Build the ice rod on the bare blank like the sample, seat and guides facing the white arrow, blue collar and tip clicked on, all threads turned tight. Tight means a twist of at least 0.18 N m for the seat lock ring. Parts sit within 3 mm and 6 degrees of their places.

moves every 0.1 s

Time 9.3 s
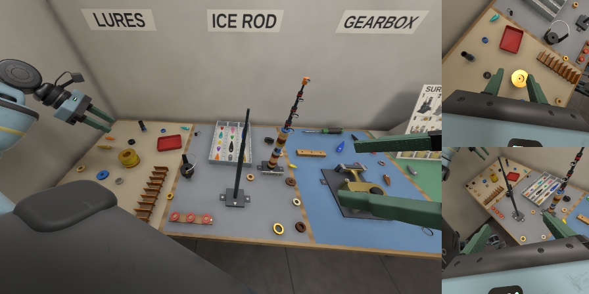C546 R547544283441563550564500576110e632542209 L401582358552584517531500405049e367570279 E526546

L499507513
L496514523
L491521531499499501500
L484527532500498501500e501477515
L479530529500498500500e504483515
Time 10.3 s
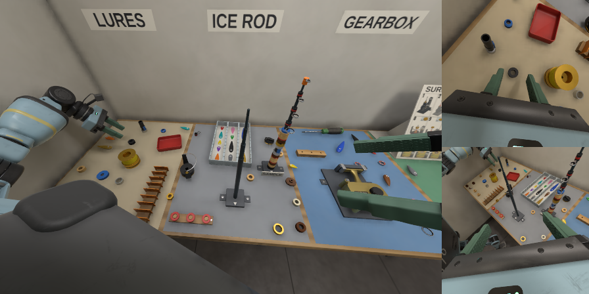C546 R547544283441563550564500576110e632542209 L389610379552584517532500405049e373565293 E526546

L501512502
L501505501
hold
hold
L500500500
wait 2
L501503500501500498500
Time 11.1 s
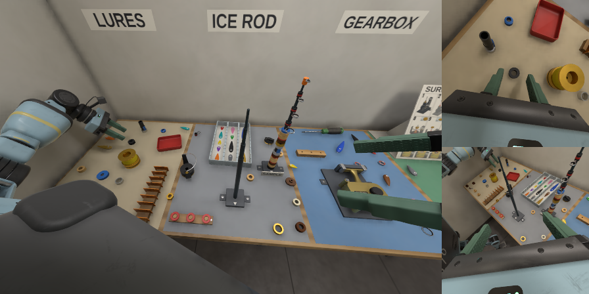C546 R547544283441563550564500576110e632542209 L389612380552584517531500405049e375567295 E526546

L503506501502500496500
L505512502502500493500
L507516503503500490500
L508520503503500491500
L507520502503500494500
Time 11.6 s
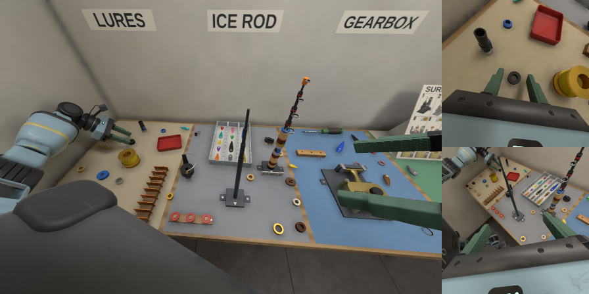C546 R547544283441563550564500576110e632542209 L392620380563575521531500405049e378572295 E526546

L505515502502500496500
L502509501
hold
L500501500
L500500500500500500477
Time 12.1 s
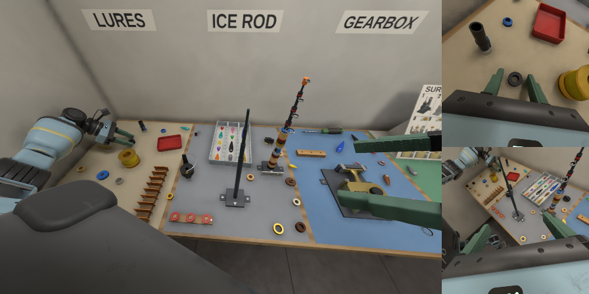C546 R547544283441563550564500576110e632542209 L393624381565573522531500405049e380575296 E526546

hold
hold
hold
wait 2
L500499500
L500493500
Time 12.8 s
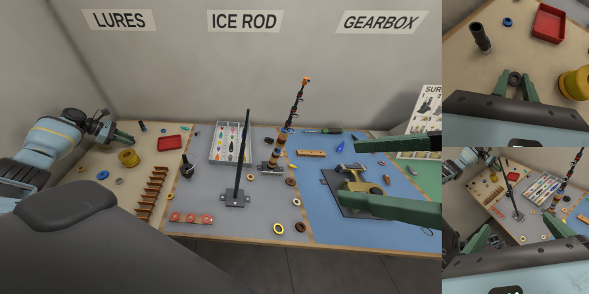C546 R547544283441563550564500576110e632542209 L393624381565573522531500405027e380575296 E526546

L501484499
L507471499500501500500
L514461499499503500500
L522456498500504500500
L529457496500505500500e491484497
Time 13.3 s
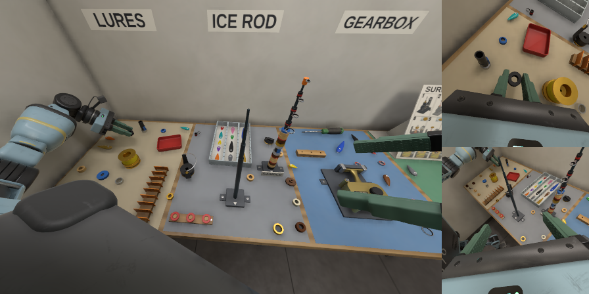C546 R547544283441563550564500576110e632542209 L399607381566573519528500404027e376570294 E526546

L534460493500505500500e493487499
L536461491500505500500e496490500
L538464488500506500500e498493501
L538465487500506500500e499492503
L538467485500506500500
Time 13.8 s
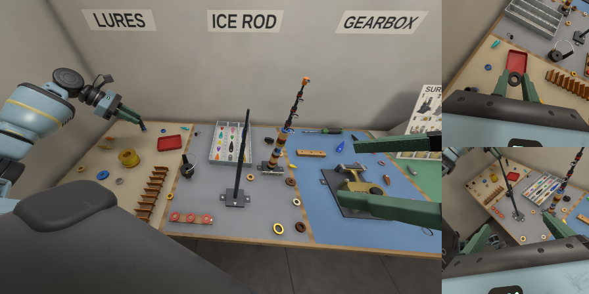C546 R547544283441563550564500576110e632542209 L418587376567573513519500402027e373565294 E526546

L539466484500506500500
L539468482500506499500
L539469480500505499500
L539470478500505500500
L539470477500505500500
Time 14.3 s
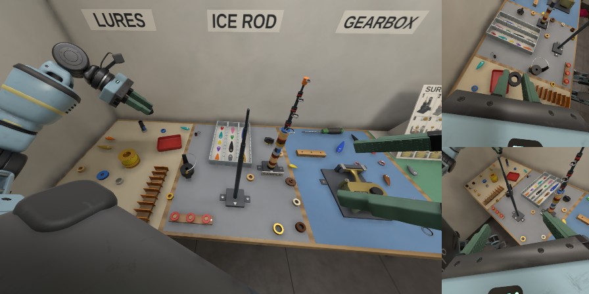C546 R547544283441563550564500576110e632542209 L440570366568573506509500400027e376562298 E526546

L539472477499505500500
L539473476499504499500
L538473474500504499500
L538474473500504500500
L538475473500504500500
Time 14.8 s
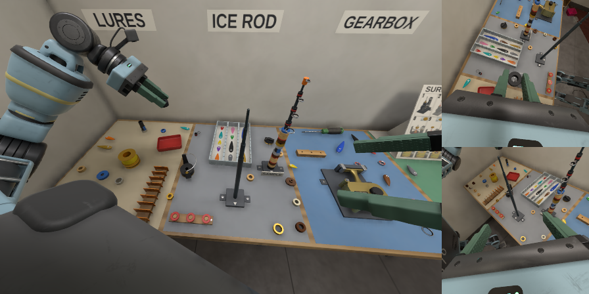C546 R547544283441563550564500576110e632542209 L461555352568573501501500400027e383562306 E526546

L538475472500503500500
L538475471500503500500
L537477471500503499500
L537478470500503499500
L538478469
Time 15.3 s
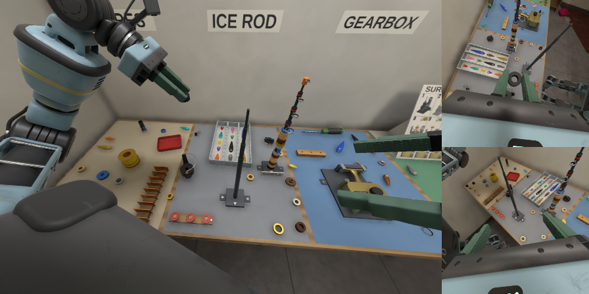C546 R547544283441563550564500576110e632542209 L481542337568573497496500400027e397559317 E526546

L538478469500502500500
L538479468500502500500
L537481468500502500500
L537482467
L536484469
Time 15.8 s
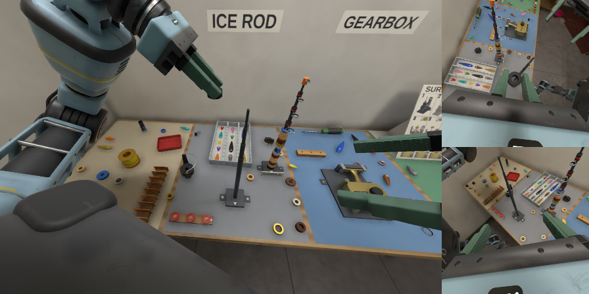C546 R547544283441563550564500576110e632542209 L500532321568573495493500400027e417551326 E526546

L533488471
L525495478
L517502485
L508505493
L502505498
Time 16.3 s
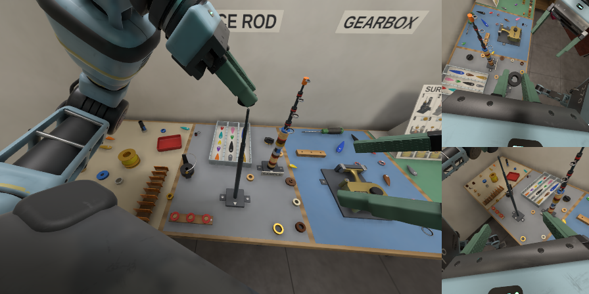C546 R547544283441563550564500576110e632542209 L514529309568573495493500400027e429547328 E526546

hold
hold
hold
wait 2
L502501501
L503502502
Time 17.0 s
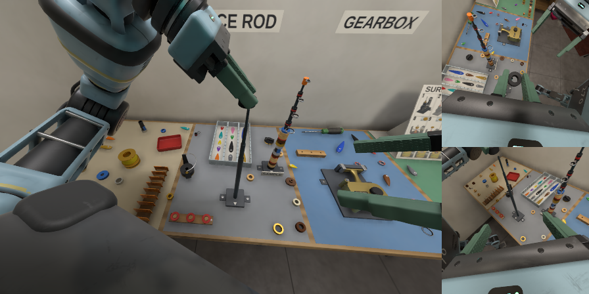C546 R547544283441563550564500576110e632542209 L514530309568573495493500400027e429547328 E526546

L504503503
L504503503
L502506502
L501511501
L500521500
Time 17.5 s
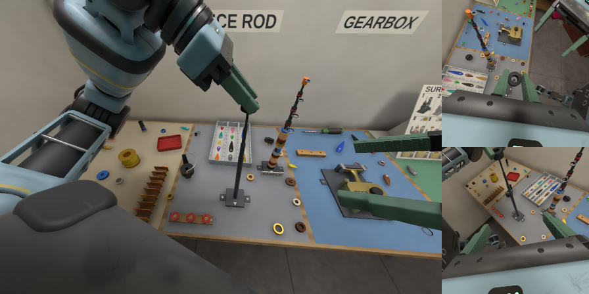C546 R547544283441563550564500576110e632542209 L515534310568573495493500400027e429550328 E526546

L500530500
L500539501
L500544500
L500544500
L500541500
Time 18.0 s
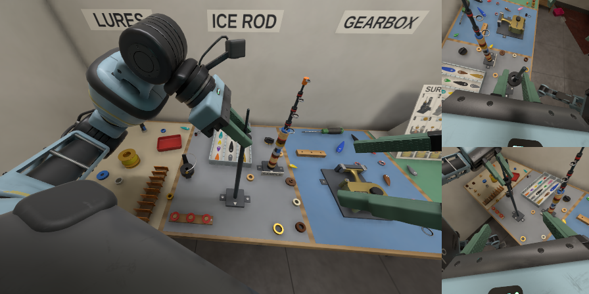C546 R547544283441563550564500576110e632542209 L515556310568573495493500400028e421564324 E526546

L500533500
L500523500
L500514500
L500508501
hold
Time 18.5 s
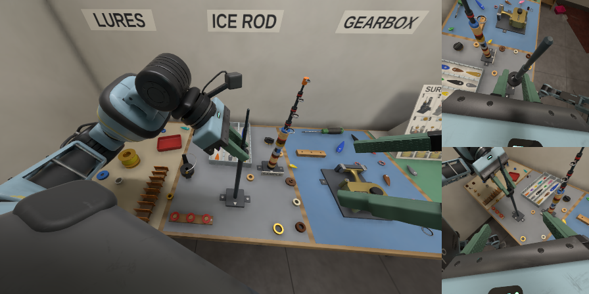C546 R547544283441563550564500576110e632542209 L515565310568573495493500400029e417571321 E526546

hold
L500500500500500500497
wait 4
L500501499
L499501499
L499501499
L499502499
L500505499
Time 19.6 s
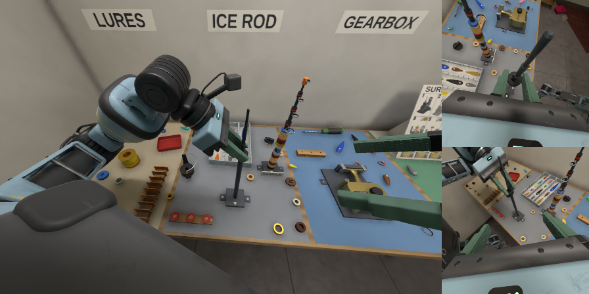C546 R547544283441563550564500576110e632542209 L515566310568573495493500400029e416571321 E526546

L500509500
L500517500
L500528500
L500538500
L500544501
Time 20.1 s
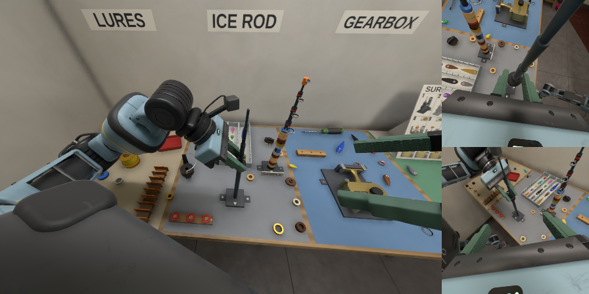C546 R547544283441563550564500576110e632542209 L515578310568573495493500400029e412577317 E526546

L500547500
L500548500
L500548500
L500547501
L500546501
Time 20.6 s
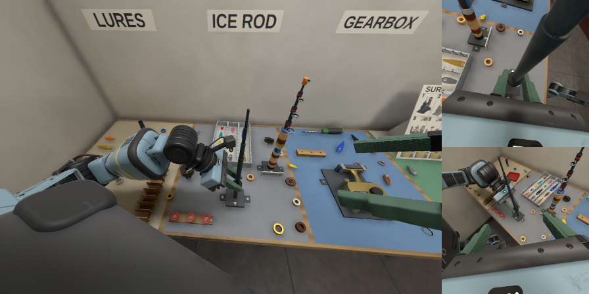C546 R547544283441563550564500576110e632542209 L515604310568573495492500400029e405588307 E526546

L500543500
L500534500
L500525500
L500515500
L500508500
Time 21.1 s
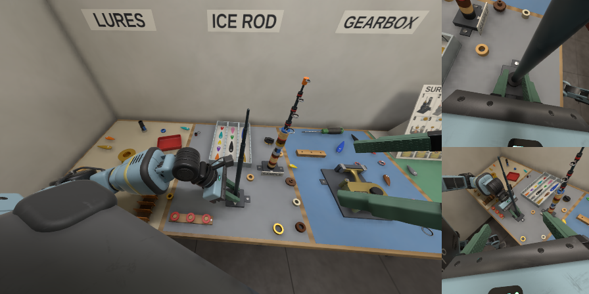C546 R547544283441563550564500576110e632542209 L515620309568573495492501400029e403593301 E526546

L500503500499500500500
hold
hold
L500501500500500500515
hold
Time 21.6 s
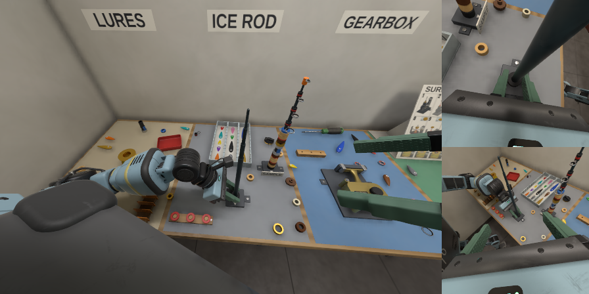C546 R547544283441563550564500576110e632542209 L515621309568573495493500400034e402593301 E526546

hold
hold
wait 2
R500501501500500500460 L499499501
R503505505500501499460 L493498501
R506512511499502499460 L485497501
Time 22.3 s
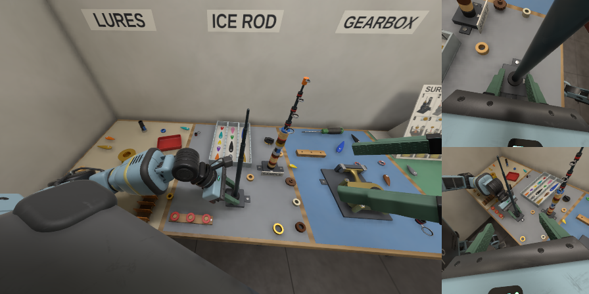C546 R548545284441563550565500576088e632543209 L513621310568573495493500400044e401593301 E526546

R512521520498503498460 L476496502
R517529529497504496472 L470492503500501500500
R520534534496504495500 L469481507500505499500
R520536537496503495500e495509516 L471468511500511497540
R520536538496503496500 L475460515499514497540
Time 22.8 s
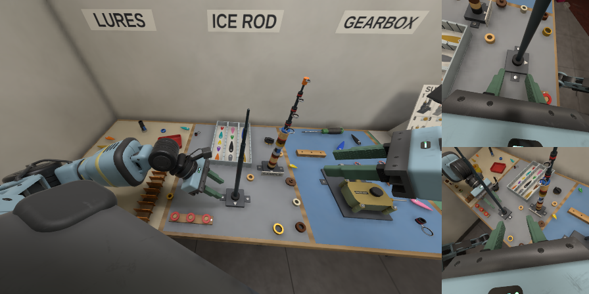C546 R556560300448570549569500572046e630548215 L499612313569572490485500401046e387580300 E526546

R520535539496502496500 L479455516499515497540
R518534539496502495500 L482453516499516496540
R517534540496502495500 L483452516499515496535
R514534540496501496500 L485452516498514497500
R513534541496501496500e483506529 L486451516498513498500e510488515
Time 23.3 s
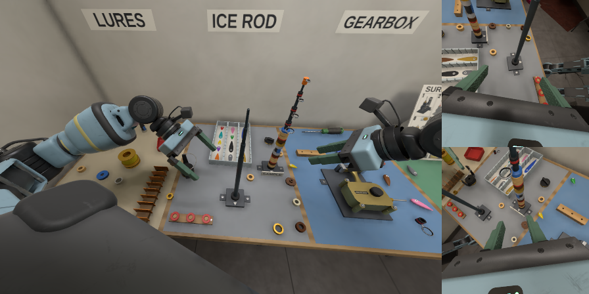C546 R565578321455577545571500570046e624554229 L489587322567567470459500409110e386570305 E526546

R511533541497501496500 L487451516499512498500e513487516
R509533542497501496500 L487451516499510498500e515487517
R505534542497502497500 L487452515499508498500
R503534542498502497500 L488452515499507498500
R500534541499503497500 L489453515499505499500
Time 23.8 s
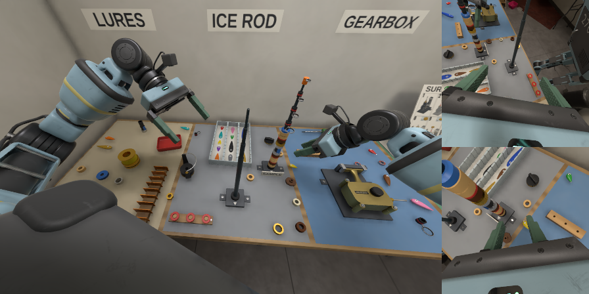C546 R569597343461582541572500569046e611558246 L482561331564564457444500417110e393563313 E526546

R496534538499504498500 L490457514499503499500
R494530530499503499500 L492466511
R494524522500503499500 L494476507
R496515513 L497486504500500500500
R498509506 L499492502
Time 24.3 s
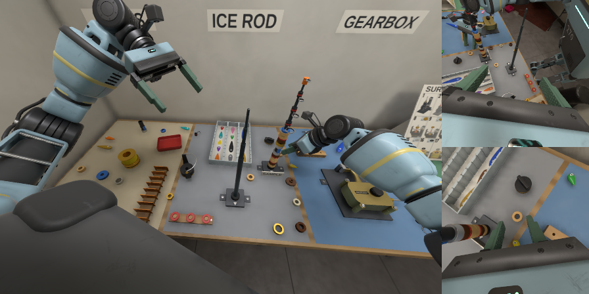C546 R567611358464584541575500566046e595562258 L478544336563563454441500419110e400556318 E526546

R499504503 L500497501
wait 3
L500500500
hold
hold
R499501501501500501500
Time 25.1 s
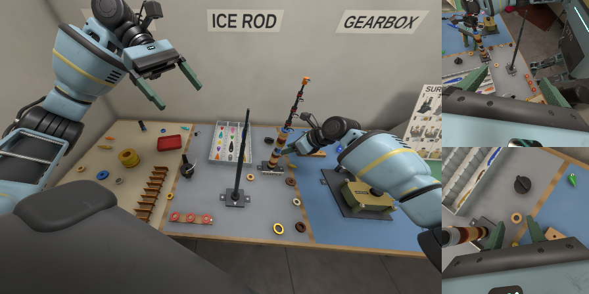C546 R567612358464584541576500565046e594563258 L478544336563563454441500419110e400556319 E526546

R498503503503500503500
R496508505506500505500
R495512507508500507500
R494517507507500506500
R495518507505500505500
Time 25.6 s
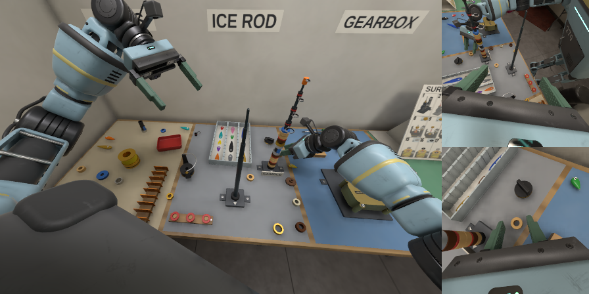C546 R565616361458577549576500565046e593569257 L478544336563563455441500419110e400556319 E526546

R496514505503500503500
R498509502
hold
hold
R500500500500500500478
